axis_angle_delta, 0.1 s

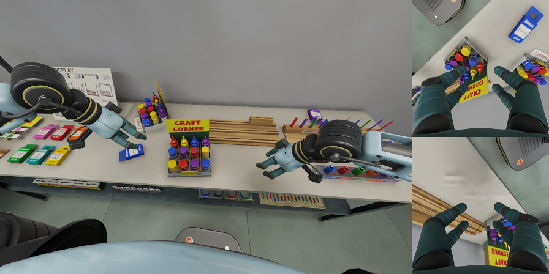R 384 -169 165, 22 28 -93, -78 63 0, 45, tips 18 -31 131, 19 31 131, -19 31 131, -19 -30 131. L 363 280 256, 29 -21 -93, 54 84 -2, 45, tips 18 31 131, 19 -31 131, -19 -31 131, -19 31 131. Base. Camera 127 11 597, 62 9 -78, 15 -99 0

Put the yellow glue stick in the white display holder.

right position: -1.9 -7.0 0.7; rotation: -0.85 0.53 0.00 0.7; gripper: 4.5; thumb: 0.0 0.0 0.0; index: 0.0 0.0 0.0; middle: 0.0 0.0 0.0; ring: 0.0 0.0 0.0
left position: 0.0 0.0 0.0; gripper: 4.5; thumb: 0.0 0.1 0.0; index: 0.0 0.0 0.0; ring: 0.0 0.0 0.0
